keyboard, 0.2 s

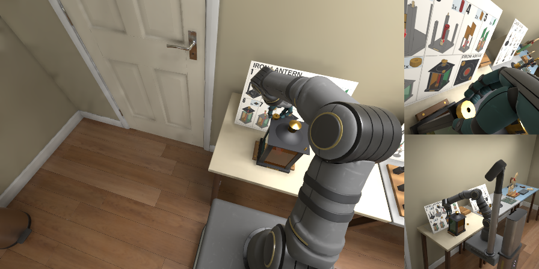R 288 552 461, 0 100 0, 99 0 10, 33, tips 12 17 104, 20 63 105, 6 62 105. Base. Head 16 56. Camera 747, 0 83 56, 100 0 0

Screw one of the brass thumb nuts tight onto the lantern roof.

> s1 q23
